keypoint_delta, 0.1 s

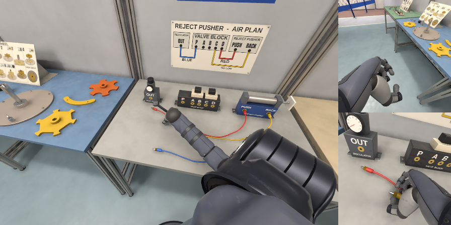R -17 626 564, -37 91 18, 45 0 89, 15, tips 17 26 106, 17 68 108, 6 43 75, -10 40 66, -22 39 60. L -545 397 -52, 19 81 56, 97 -8 -22, 14, tips 17 -26 107, 17 -68 108, 7 -43 74, -10 -40 66, -21 -39 60. Base. Head -42 45. Camera 635, 0 71 70, 100 0 0

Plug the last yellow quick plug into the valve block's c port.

R501508500497499496501499504t500500500i499500500m500500499r500500500l500500500 L500500500504500499495501501t500500500m500500500r500500500l500500500 B500500500 E501500
